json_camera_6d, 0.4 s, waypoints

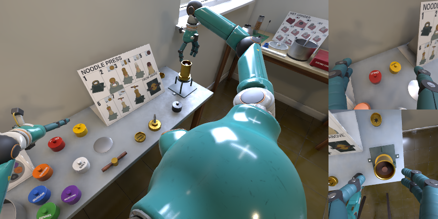R 129 -298 910, -3 68 74, 76 -46 46, 76, tips 0 -47 145, 12 46 147, -12 46 146. L -440 56 595, -26 -16 95, 96 -18 23, 126, tips 0 75 145, 12 -74 147, -12 -74 147. Base. Camera 691, 5 -68 -73
{"right": {"position": [0.129, -0.298, 0.910], "rotation": [-0.652, -0.573, 0.497, 0.757, -0.463, 0.461], "gripper": 0.076, "thumb": [0.000, -0.047, 0.145], "index": [0.012, 0.046, 0.147], "middle": [-0.012, 0.046, 0.146]}, "left": {"position": [-0.440, 0.056, 0.595], "rotation": [-0.132, -0.971, -0.201, 0.957, -0.178, 0.231], "gripper": 0.126, "thumb": [0.000, 0.075, 0.145], "index": [0.012, -0.074, 0.147], "middle": [-0.012, -0.074, 0.147]}, "base": [0.000, 0.000, 0.000]}

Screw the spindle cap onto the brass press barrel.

{"right": {"position": [0.108, -0.284, 0.866], "rotation": [-0.906, -0.331, 0.263, 0.421, -0.654, 0.629], "gripper": 0.078, "thumb": [0.000, -0.048, 0.145], "index": [0.012, 0.047, 0.147], "middle": [-0.012, 0.047, 0.146]}, "left": {"position": [-0.440, 0.057, 0.595], "rotation": [-0.132, -0.971, -0.201, 0.957, -0.178, 0.231], "gripper": 0.126, "thumb": [0.000, 0.075, 0.145], "index": [0.012, -0.074, 0.147], "middle": [-0.012, -0.074, 0.147]}, "base": [0.000, 0.000, 0.000]}
